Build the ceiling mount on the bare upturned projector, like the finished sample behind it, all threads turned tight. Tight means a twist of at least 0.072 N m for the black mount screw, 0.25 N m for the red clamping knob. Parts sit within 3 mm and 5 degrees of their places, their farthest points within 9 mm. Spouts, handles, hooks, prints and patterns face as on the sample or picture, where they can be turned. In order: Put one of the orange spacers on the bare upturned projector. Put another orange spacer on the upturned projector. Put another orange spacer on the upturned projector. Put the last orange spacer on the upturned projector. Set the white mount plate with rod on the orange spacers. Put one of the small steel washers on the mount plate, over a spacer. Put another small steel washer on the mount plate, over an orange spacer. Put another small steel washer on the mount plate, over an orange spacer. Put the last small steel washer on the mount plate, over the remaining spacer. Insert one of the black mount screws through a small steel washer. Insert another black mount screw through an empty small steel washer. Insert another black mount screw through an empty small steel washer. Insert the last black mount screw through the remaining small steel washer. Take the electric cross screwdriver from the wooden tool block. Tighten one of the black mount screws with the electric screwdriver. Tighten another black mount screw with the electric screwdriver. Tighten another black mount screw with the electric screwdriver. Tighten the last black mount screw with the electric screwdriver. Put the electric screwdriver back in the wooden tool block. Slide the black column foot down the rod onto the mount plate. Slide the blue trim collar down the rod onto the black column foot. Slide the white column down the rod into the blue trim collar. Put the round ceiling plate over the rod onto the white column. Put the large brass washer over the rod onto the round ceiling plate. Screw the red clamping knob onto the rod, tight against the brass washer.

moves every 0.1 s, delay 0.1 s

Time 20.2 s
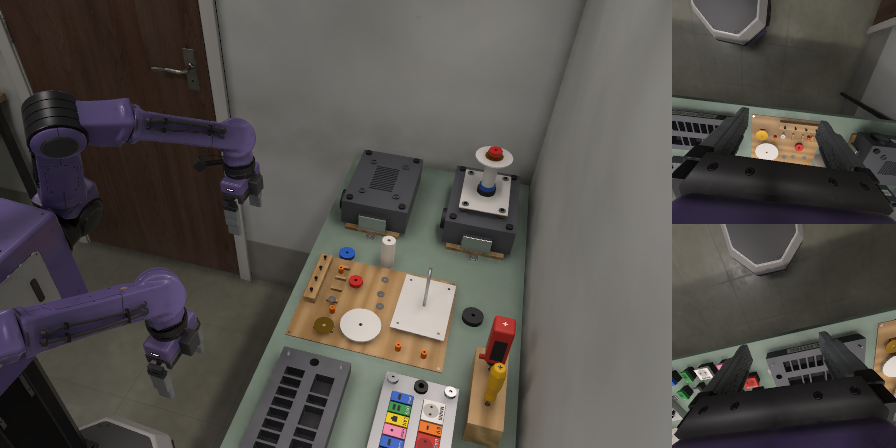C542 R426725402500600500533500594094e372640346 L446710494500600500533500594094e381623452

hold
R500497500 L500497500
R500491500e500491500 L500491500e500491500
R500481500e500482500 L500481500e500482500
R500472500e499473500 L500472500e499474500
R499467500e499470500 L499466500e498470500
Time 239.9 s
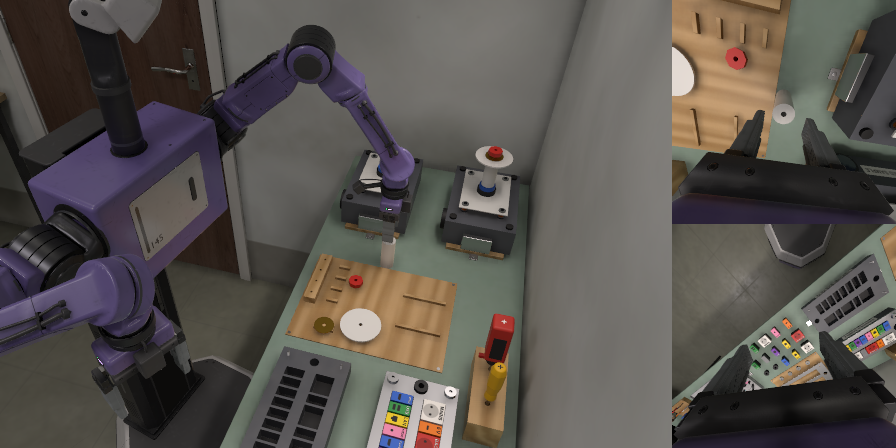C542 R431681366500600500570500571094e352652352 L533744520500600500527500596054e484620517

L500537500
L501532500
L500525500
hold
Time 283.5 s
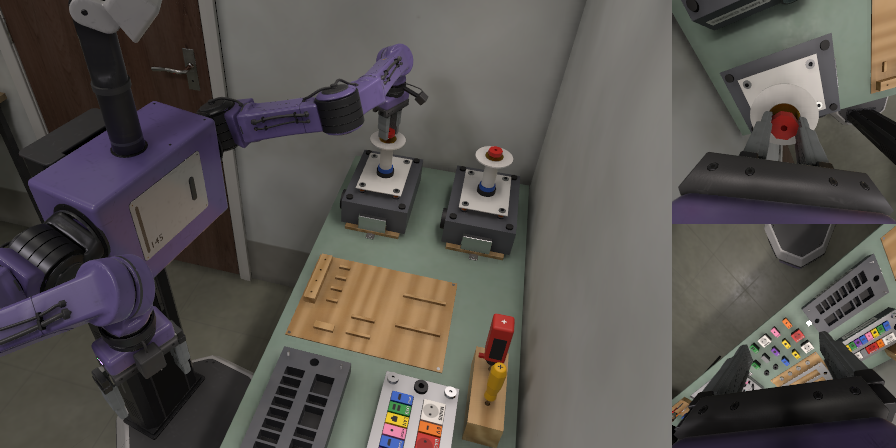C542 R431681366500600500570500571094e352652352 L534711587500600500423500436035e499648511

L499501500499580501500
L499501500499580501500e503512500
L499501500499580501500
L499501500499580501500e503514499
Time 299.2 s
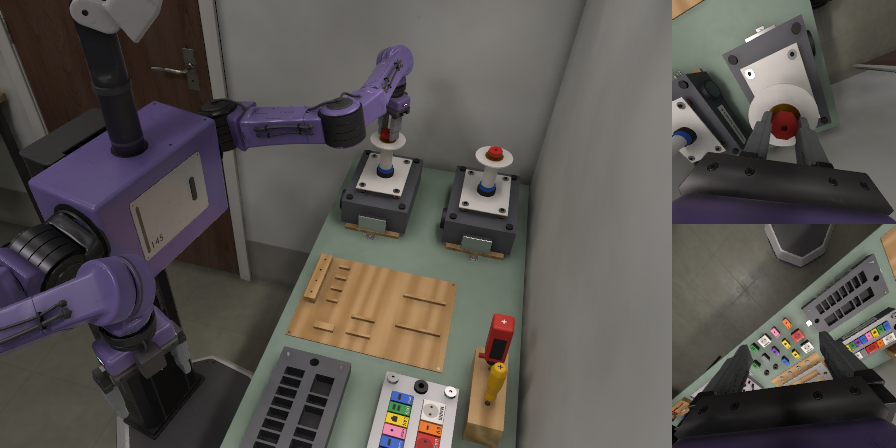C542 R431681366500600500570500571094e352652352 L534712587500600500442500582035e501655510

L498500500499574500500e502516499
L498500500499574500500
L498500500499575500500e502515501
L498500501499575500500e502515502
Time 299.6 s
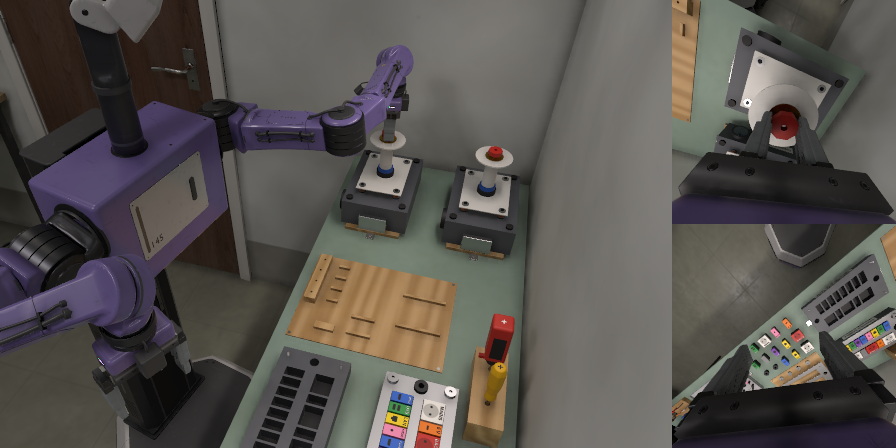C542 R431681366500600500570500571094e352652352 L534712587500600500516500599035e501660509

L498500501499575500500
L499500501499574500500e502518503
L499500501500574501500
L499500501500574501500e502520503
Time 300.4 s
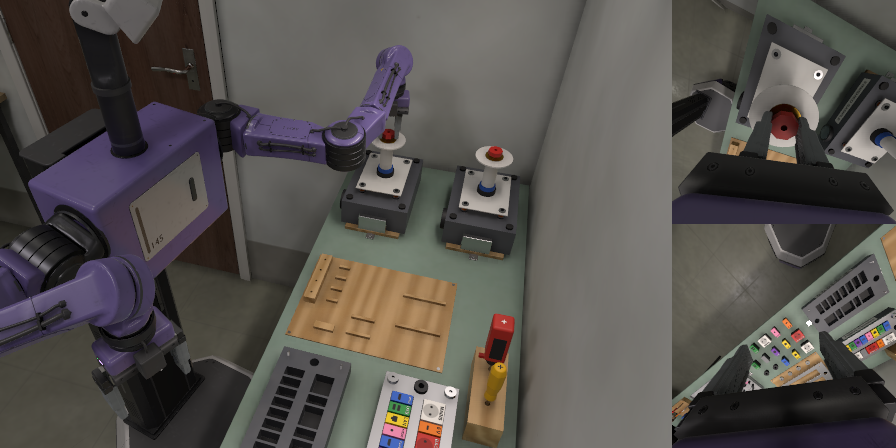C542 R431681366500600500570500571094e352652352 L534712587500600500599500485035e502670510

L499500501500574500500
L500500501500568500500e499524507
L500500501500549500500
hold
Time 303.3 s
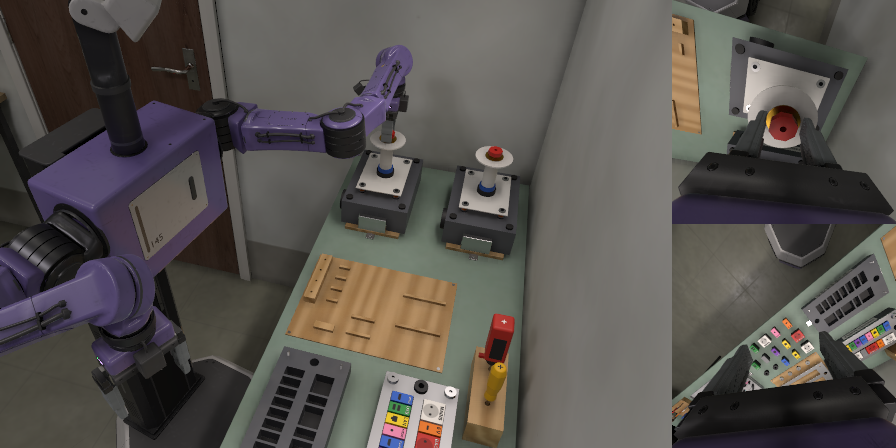C542 R431681366500600500570500571094e352652352 L534712587500600500512500599048e501661510

L500500500500425501500e498488500
L500500500500425501500
L500500500500425501500e498488501
L500500500501425500500
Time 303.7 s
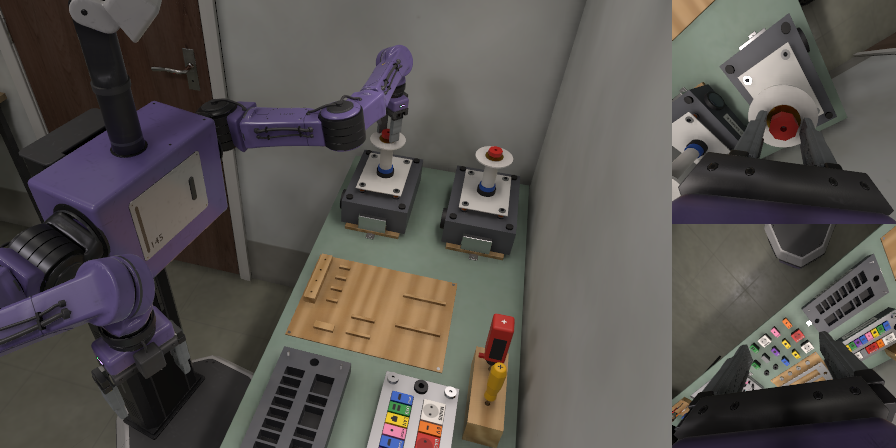C542 R431681366500600500570500571094e352652352 L534712587499600500439500579048e501656510

L500500500501425500500e498490501
L500500500501425500500
L500499500500425500500e498491502
L500500500500432500500
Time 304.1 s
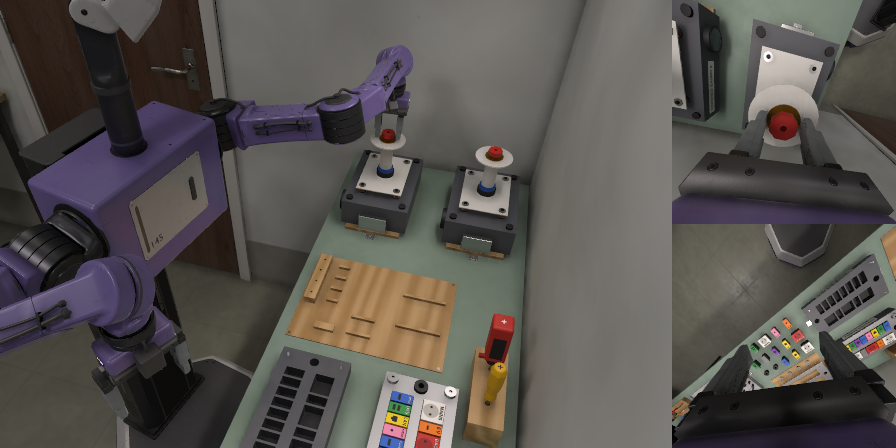C542 R431681366500600500570500571094e352652352 L534712587499600500401499513048e500653510

L500500500500451500500
hold
hold
hold
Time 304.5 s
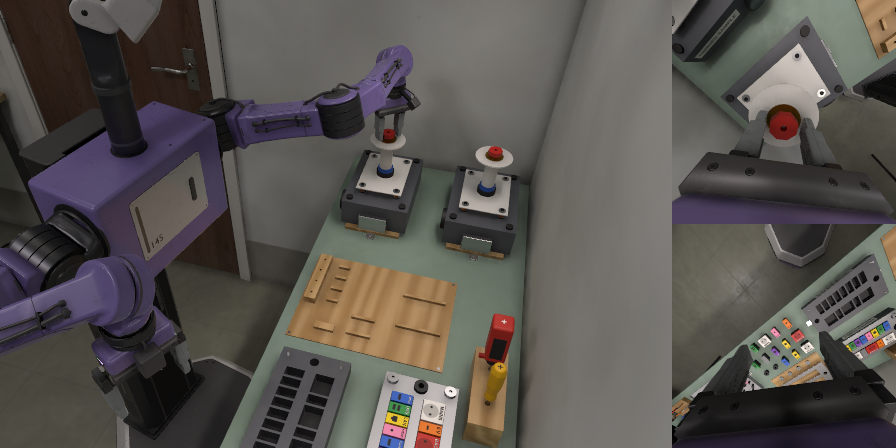C542 R431681366500600500570500571094e352652352 L534712587499600500411499455048e500650511

hold
hold
L500500501500500500460
L500500500500500500460
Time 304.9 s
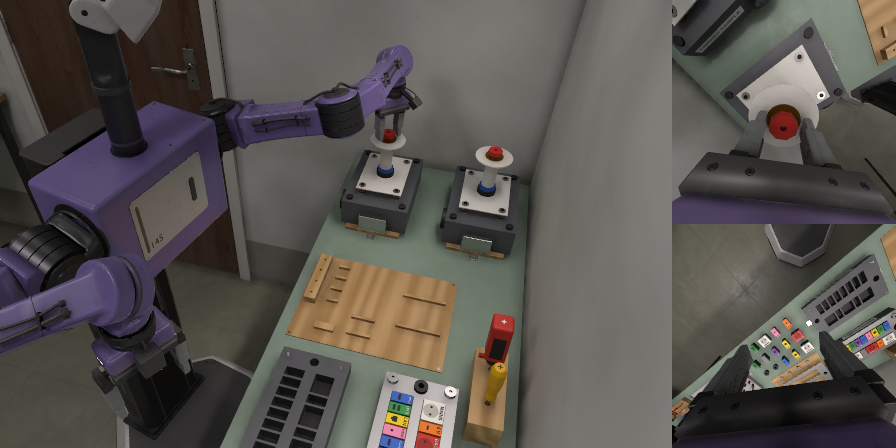C542 R431681366500600500570500571094e352652352 L534712587499600500412499452048e499650511

L500500500500500500461
hold
L499500500500507500500
L499500500500526500500e501505498
L499500500500547500500
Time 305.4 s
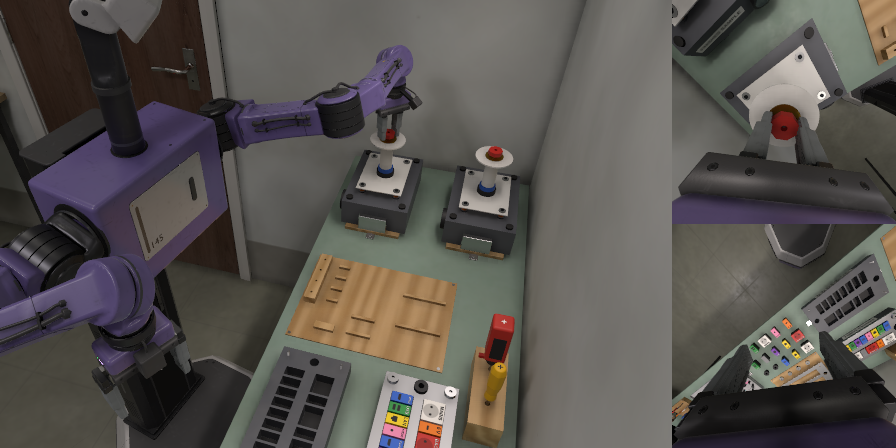C542 R431681366500600500570500571094e352652352 L534712587500600500412499453035e499650511

L499500500500562500500e503511499
L499500500500570500500
L499500500500573500500e503513499
L499500500500574500500
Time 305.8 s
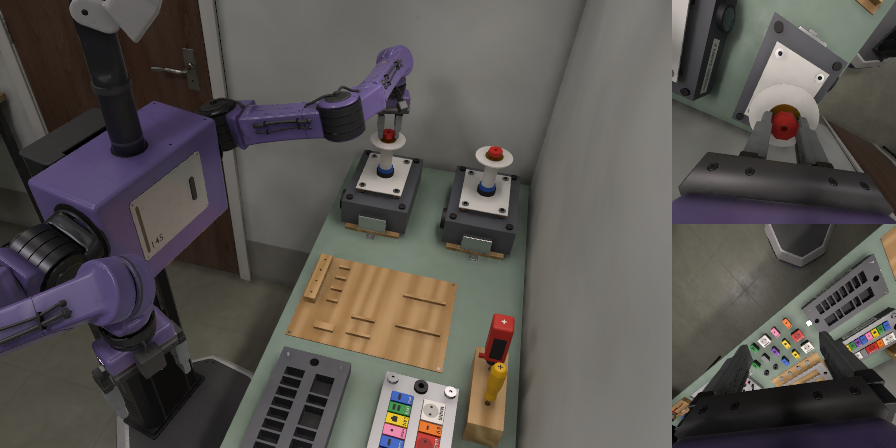C542 R431681366500600500570500571094e352652352 L534712587499600500400499505035e500652510

L499500500499575500500e502514498
L499500500499574500500
L499500500499575500500e503515501
L499500500499574500500
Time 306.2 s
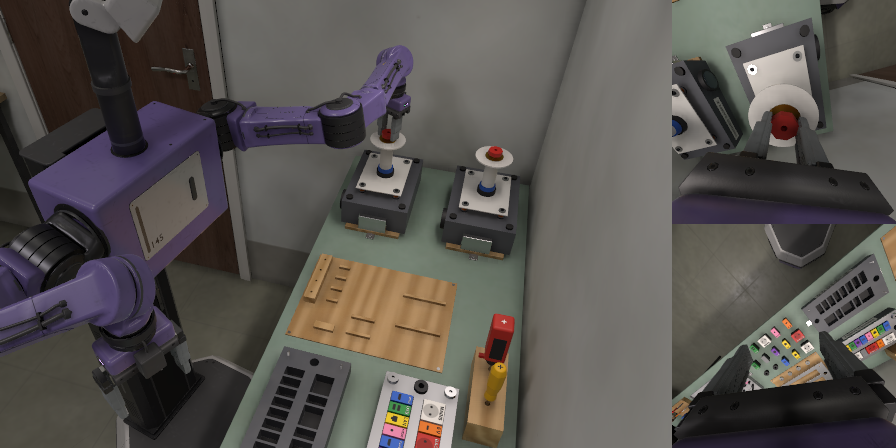C542 R431681366500600500570500571094e352652352 L534712587500600500432500574035e501656510

L499500500499575500500e502517499
L499500500499574500500
L499500500499575500500e502517501
L499500501499575500500
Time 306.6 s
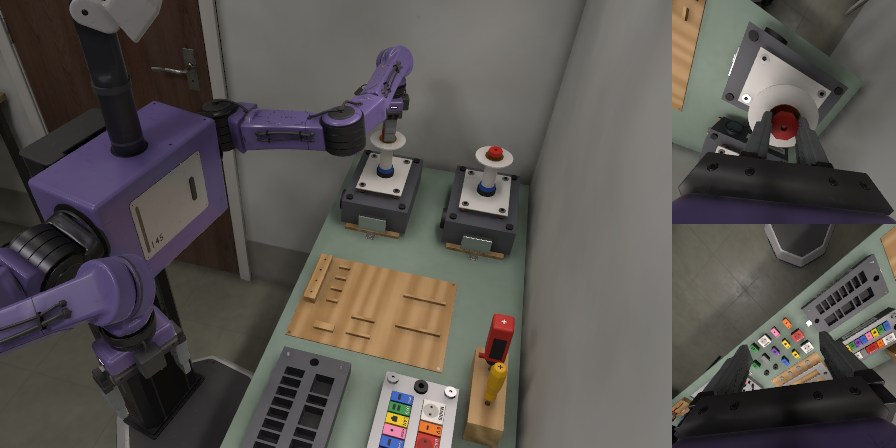C542 R431681366500600500570500571094e352652352 L534712587500600500504500600035e501660509

L499500501499575500500e502516503
L499500501499574500500
L499500501499574500500e502519503
L499500501500574501500
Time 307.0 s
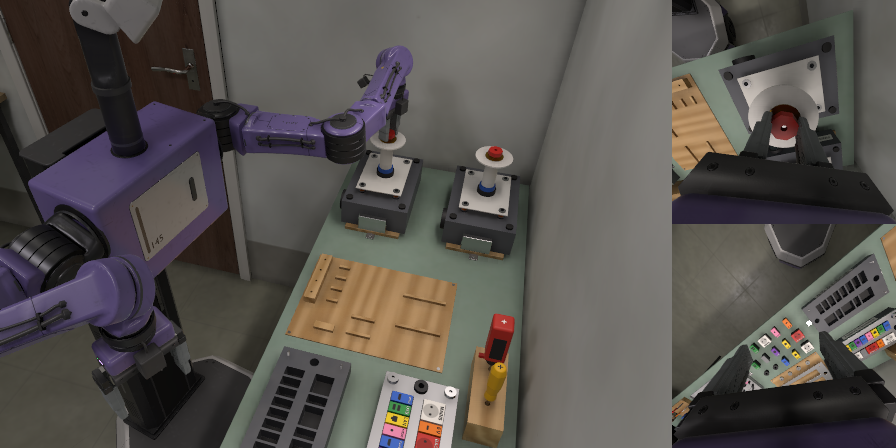C542 R431681366500600500570500571094e352652352 L534712587500600500573500568035e502665510

L499500501500575501500e501521504
L499500501500575500500
L499500501500575500500e500521504
L499500501500574500500
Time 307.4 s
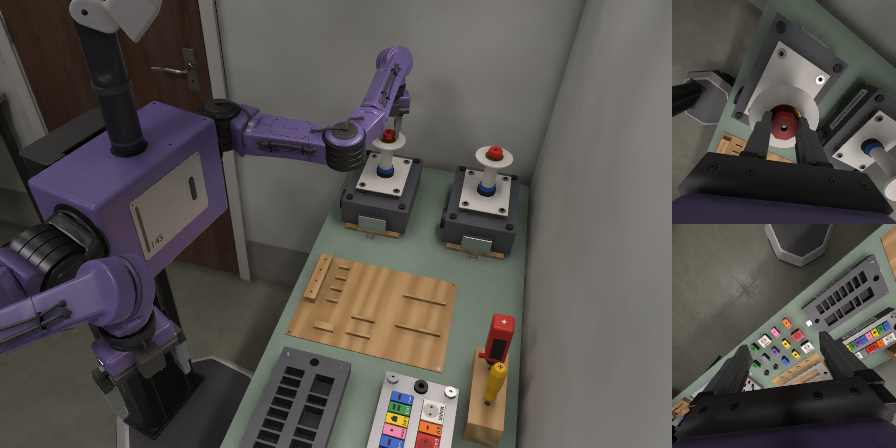C542 R431681366500600500570500571094e352652352 L534713587500600500600500497035e502671510

L499500501500574500500e500521507
L499500501500568500500
L499500501500549500500
hold
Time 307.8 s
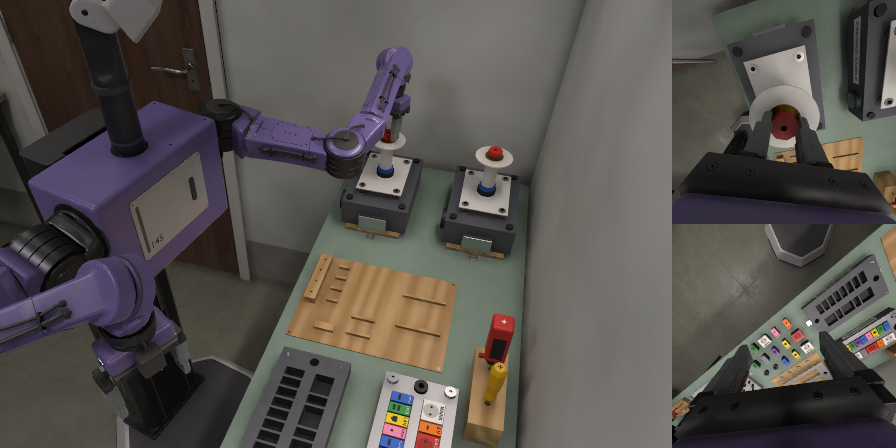C542 R431681366500600500570500571094e352652352 L534713587500600500570500429035e502677512

hold
hold
hold
hold
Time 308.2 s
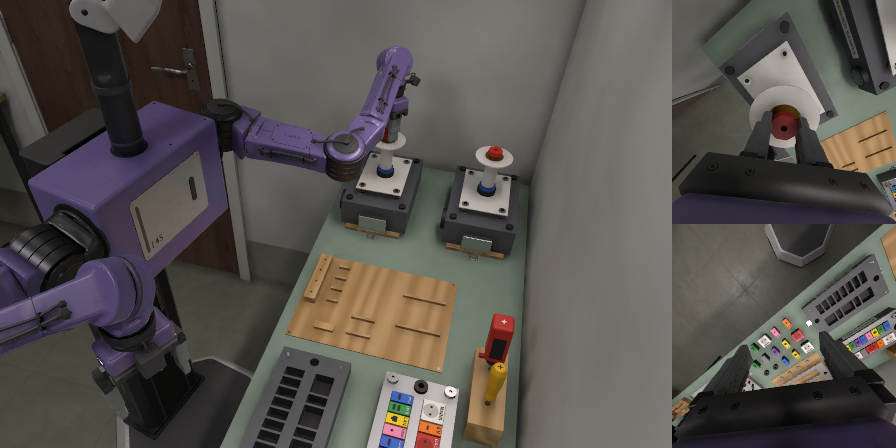C542 R431681366500600500570500571094e352652352 L534713587500600500551500414035e502678512

L500500501500500500513
hold
hold
L500500500
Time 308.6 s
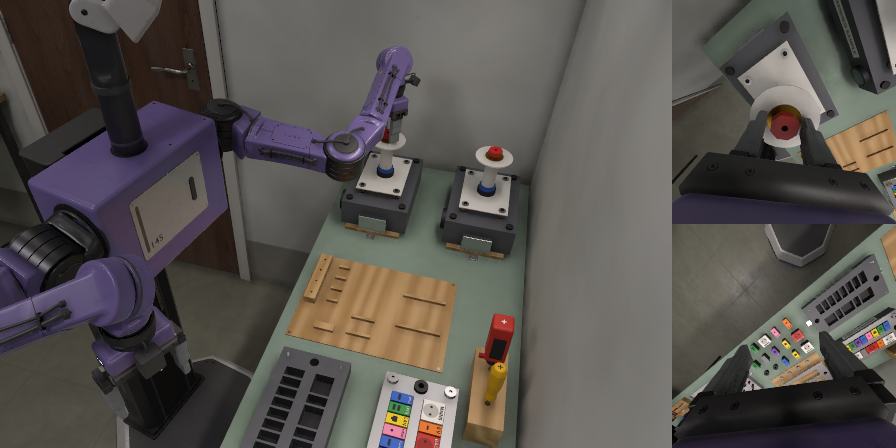C542 R431681366500600500570500571094e352652352 L534713587500600500550500414048e502678512

L500499500500493500500
L500499499500474500500e500494497
L500499500500453500500
L499500500500437501500e501484497
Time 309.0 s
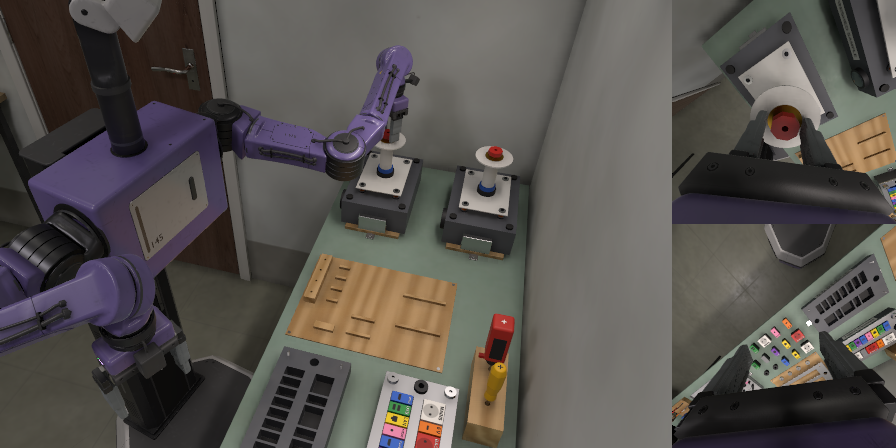C542 R431681366500600500570500571094e352652352 L534712587500600500556500417048e502678512

L500500500501429501500
L500500500501426501500e500483496
L500500500501426500500
L500500500501425500500e500483497
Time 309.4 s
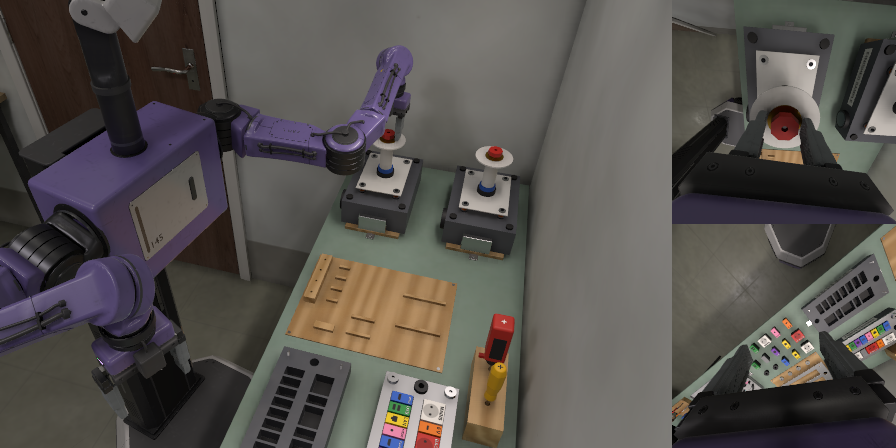C542 R431681366500600500570500571094e352652352 L534713587499600500596501471048e502672511

L499500500500425500500
L500500500500425500500e499481498
L500499500500425500500e499483499
L500500500501426500500
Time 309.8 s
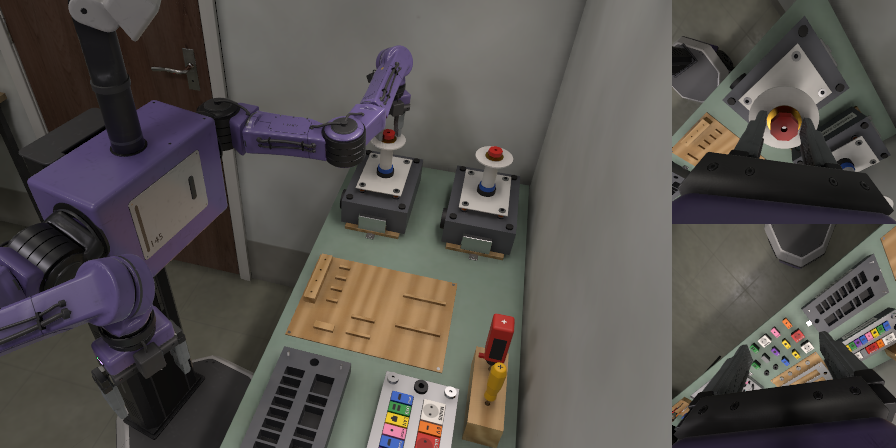C542 R431681366500600500570500571094e352652352 L534713587500600500588501548048e502666510

L500499500501426500500e499484500
L500500500500426500500
L499500500500425500500e498485499
L500499500500425500500
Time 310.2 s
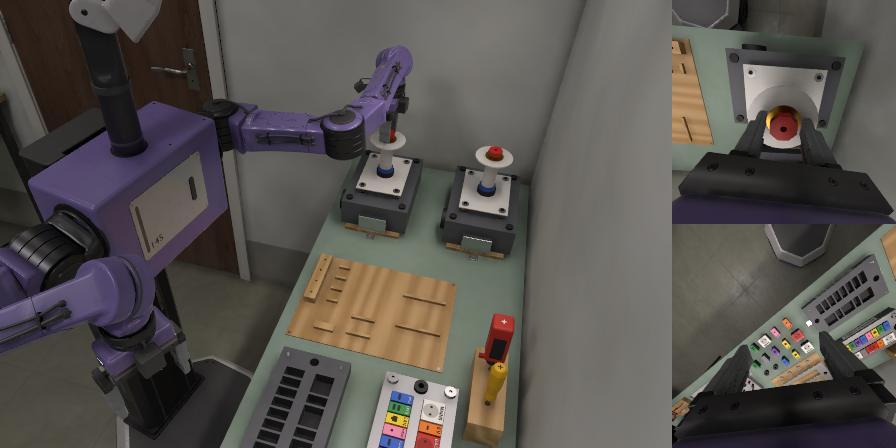C542 R431681366500600500570500571094e352652352 L534713587500600500529500596048e501661510

L500500500500425501500e498487500
L500500500500425501500
L500500500500425501500e498489501
L500500500501425500500
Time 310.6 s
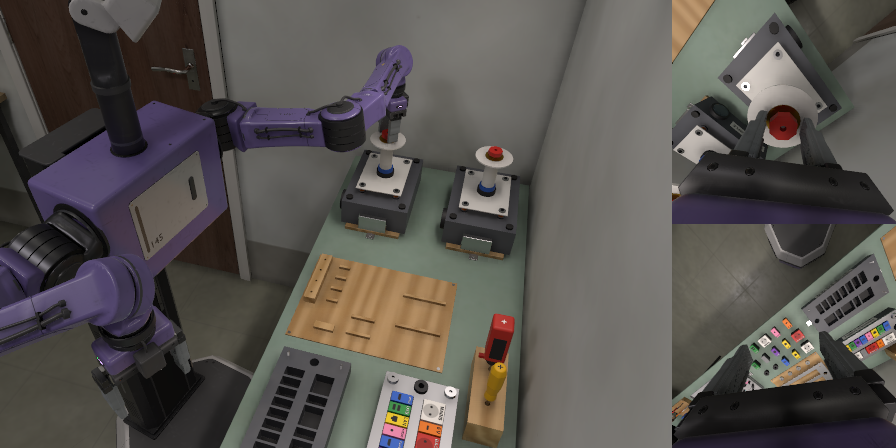C542 R431681366500600500570500571094e352652352 L534713587499600500453500588048e501657510

L500499500501425500500e498491500
L500500499501425500500
L500499500500425500500e498490501
L500500500500425500500
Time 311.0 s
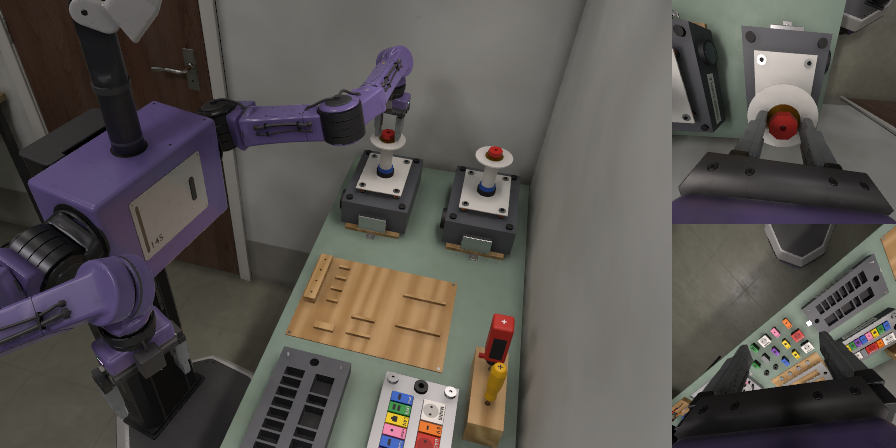C542 R431681366500600500570500571094e352652352 L534713587499600500404499529048e500653510

L500500500500432500500e498492501
L500500500500451500500
hold
hold
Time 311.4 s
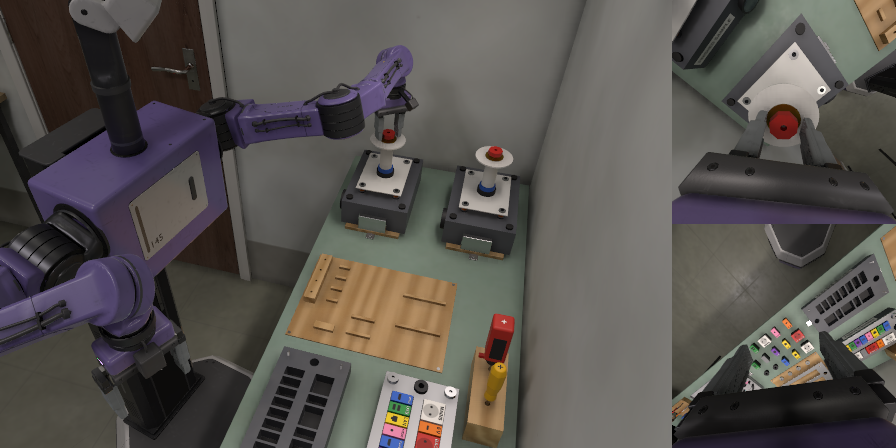C542 R431681366500600500570500571094e352652352 L534713587499600500409499459048e500650511

hold
hold
hold
L500500500500500500460
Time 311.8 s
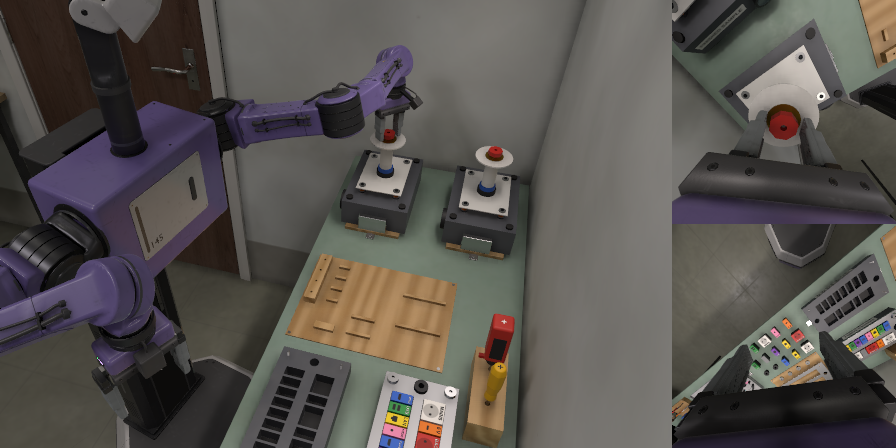C542 R431681366500600500570500571094e352652352 L534713587499600500414499449048e500650511

L500500500500500500460
L500500500500500500460
L500500500500500500490
L500500500500507500490
L499500500500527500490e501504499
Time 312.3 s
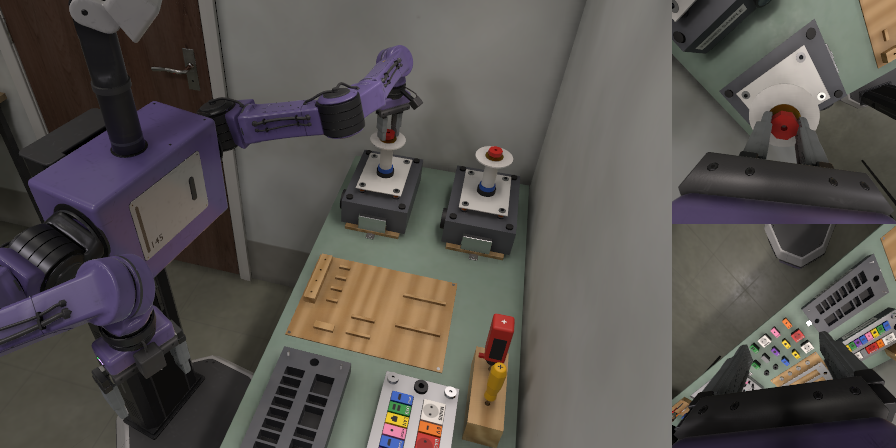C542 R431681366500600500570500571094e352652352 L534713587499600500414499449035e500650511

L499500500500549500500
L499500500500566500500e502510497
L499500500500574500500
L499500500500577500500e502513497
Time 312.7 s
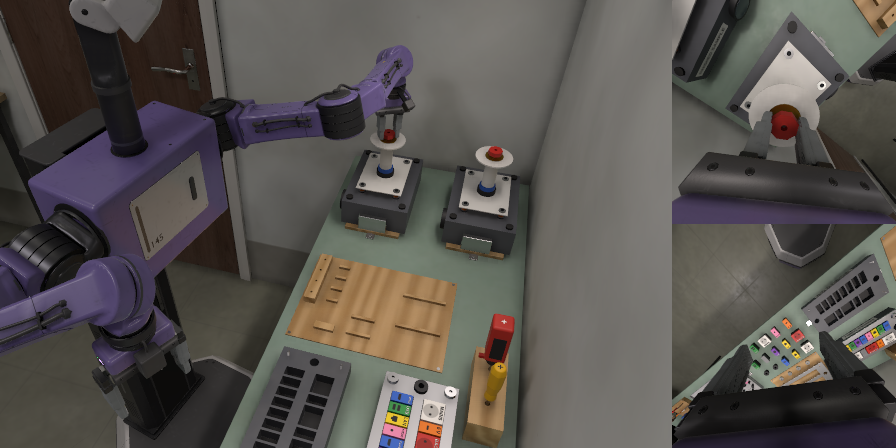C542 R431681366500600500570500571094e352652352 L534713587499600500401499485035e500651511

L499500500500577500500e502513498
L499500500499578500500e502514498
L499500500499578500500
L499500500499578500500e502513499
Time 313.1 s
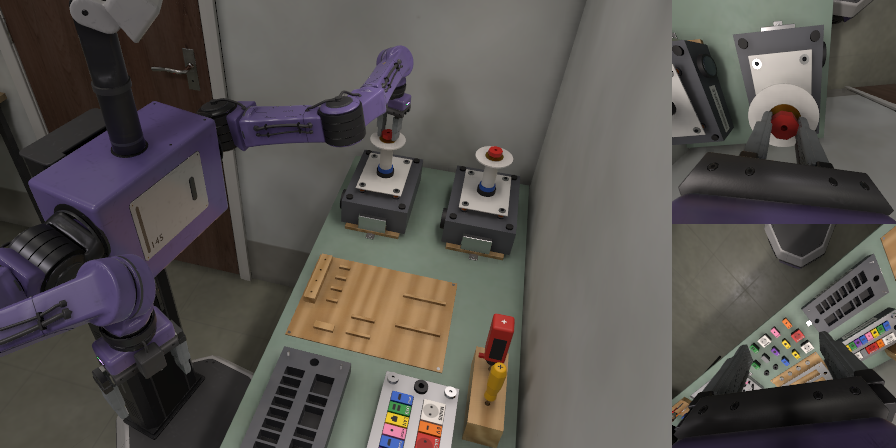C542 R431681366500600500570500571094e352652352 L534713587499600500421499561035e500655510

L498500500499578500500e502515499
L498500500499578500500
L498500500499578500500e502517500
L498500501499578500500
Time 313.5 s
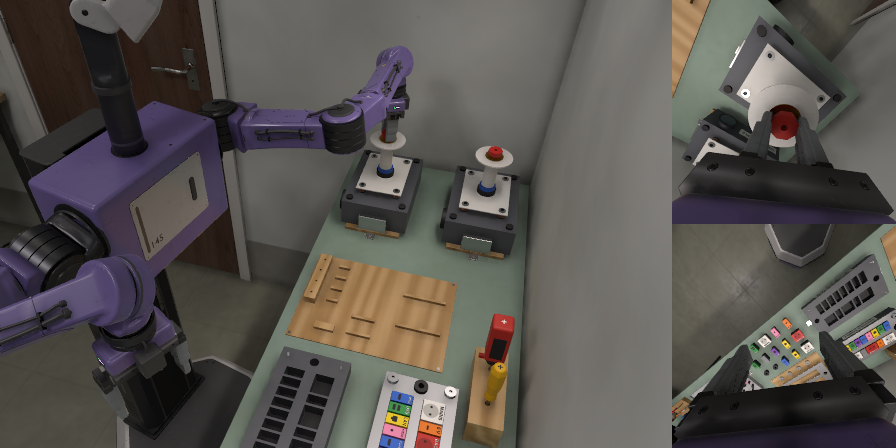C542 R431681366500600500570500571094e352652352 L534713587500600500490500600035e501659509

L498500501499578500500e502520501
L498500501499578500500
L498500501499578501500e502520503
L499500501500575501500
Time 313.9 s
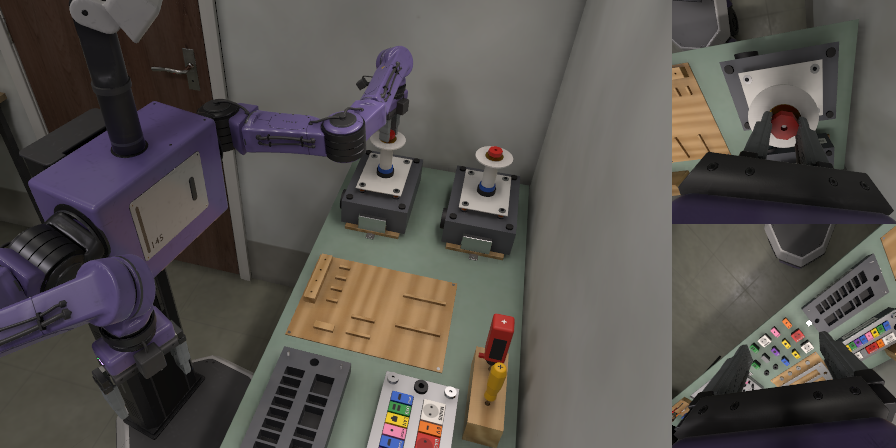C542 R431681366500600500570500571094e352652352 L534713587500600500566500575035e502664509

L499500501500570501500
L499500501500560501500e501515504
L499500501500551501500
L499500501500544501500
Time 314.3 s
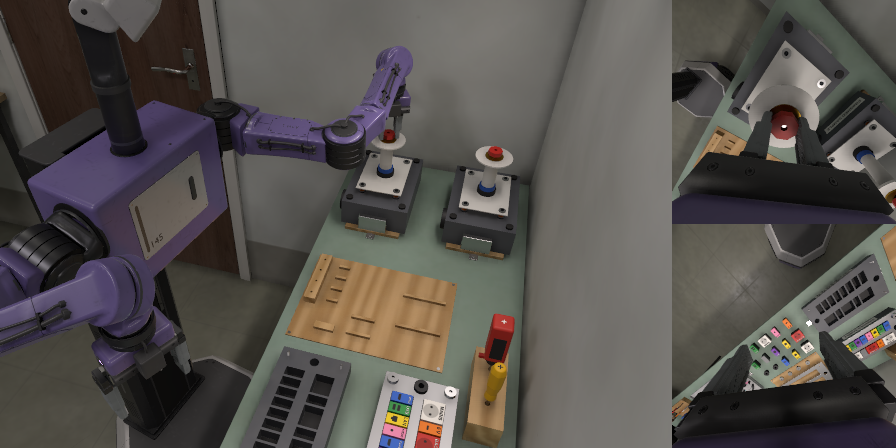C542 R431681366500600500570500571094e352652352 L534713586500600500599500510035e502669510

L499500501500541501500e500511502
L499500502500539500500
L499500502500539500500e500513504
L499500502500539500500
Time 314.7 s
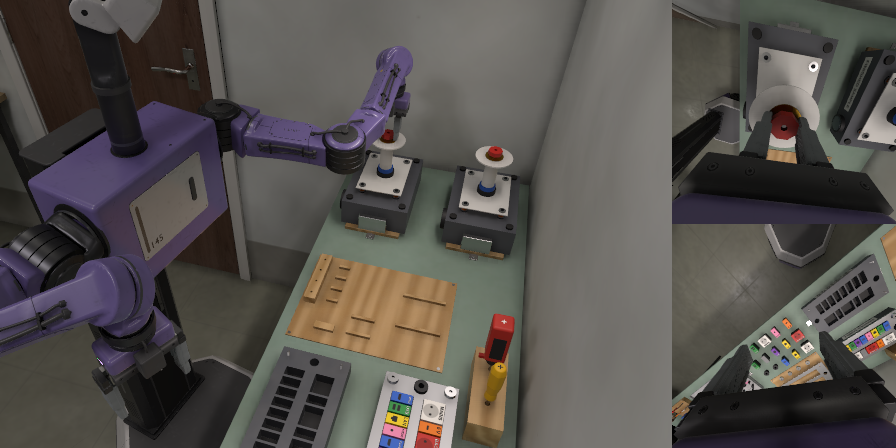C542 R431681366500600500570500571094e352652352 L534713587500600500594500466035e502672511

L499500501500537500500
L500500501500531500500
L500500500500494500500e500498499
hold
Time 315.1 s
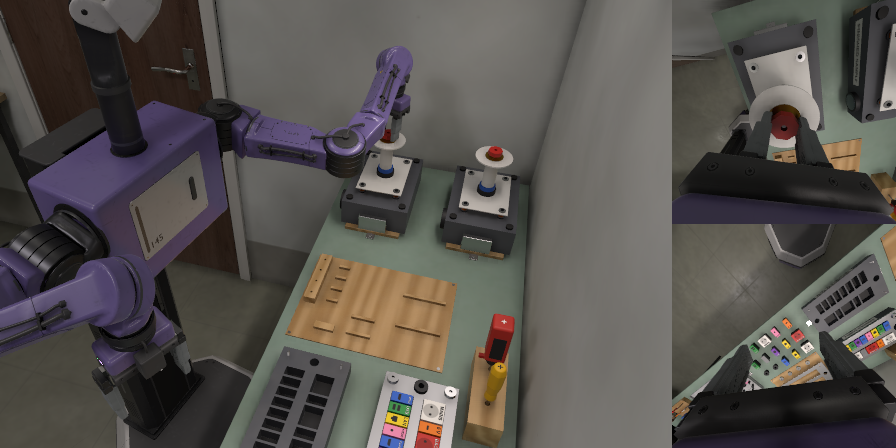C542 R431681366500600500570500571094e352652352 L534713587500600500575500434035e502675511

hold
hold
hold
L499500500500497500512
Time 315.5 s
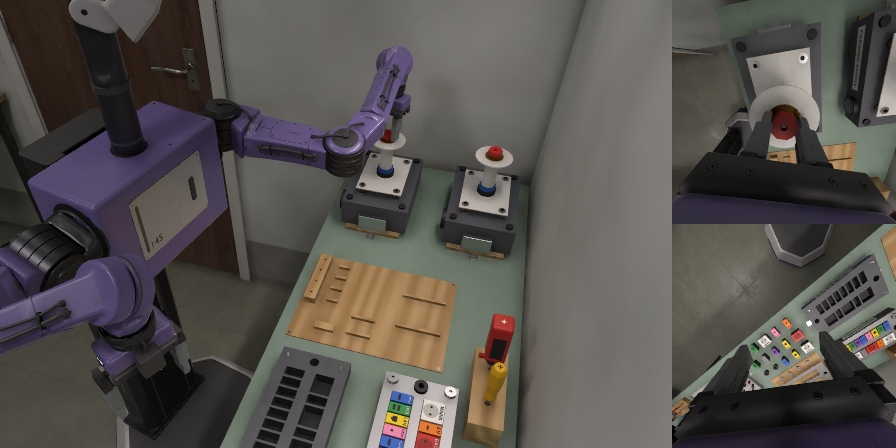C542 R431681366500600500570500571094e352652352 L534713587500600500582500443035e502674511

hold
hold
hold
L500497500
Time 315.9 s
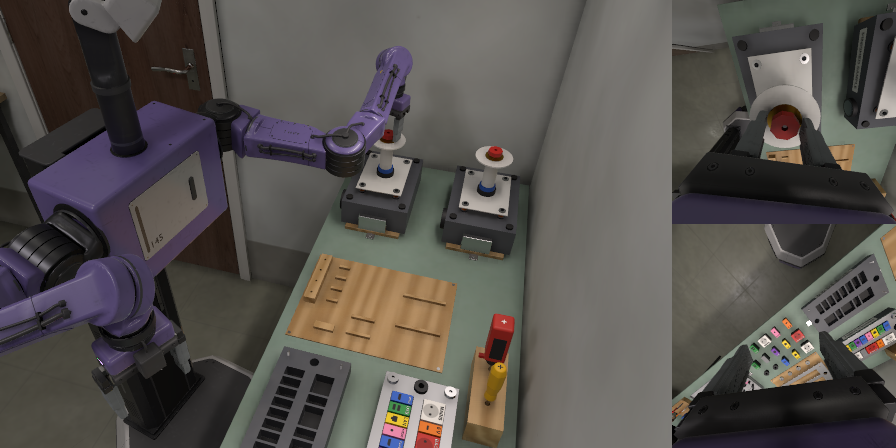C542 R431681366500600500570500571094e352652352 L534713587500600500583500445047e502674511

L500488500
L498478497
L492468488
L484463477e494481477
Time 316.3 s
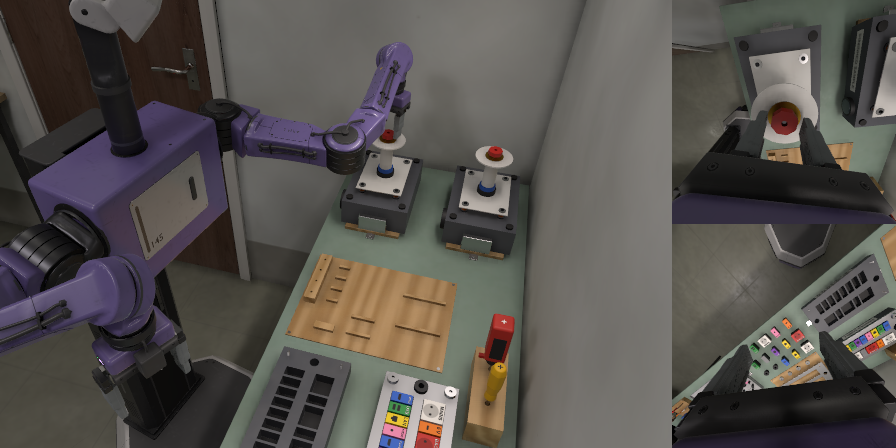C542 R431681366500600500570500571094e352652352 L534709586500600500583500445047e502672511

L476459464e489482465
L471458456e485482459
L467459451e480479454
L468461452499500500540e478481455
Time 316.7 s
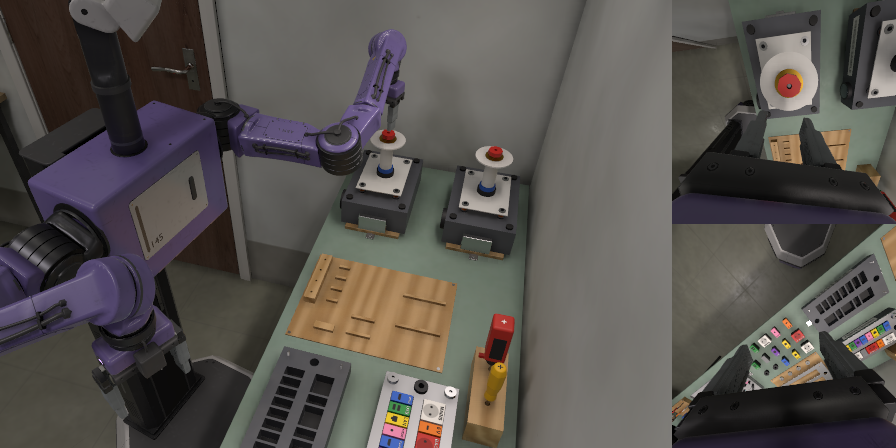C542 R431681366500600500570500571094e352652352 L527697576500600500583500445047e499667502

L471468458499500501540
L478475468499500501530
L486485480
hold
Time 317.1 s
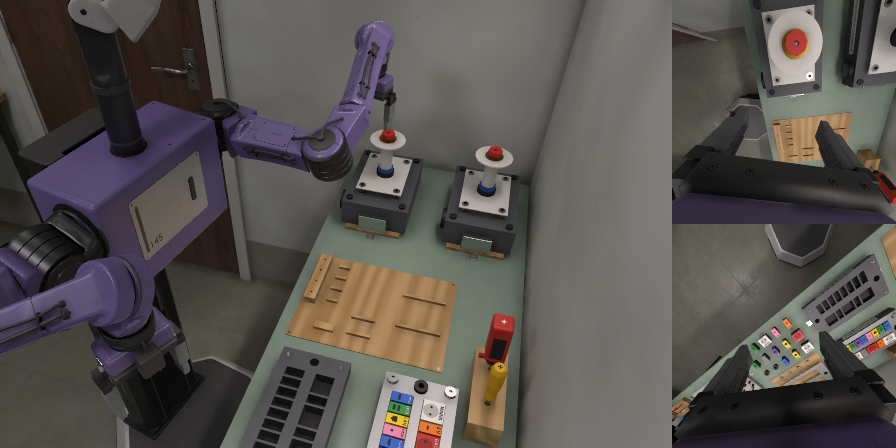C542 R430681366500600500570500571094e352652352 L518687564500600500584500445094e493662490

hold
hold
hold
hold
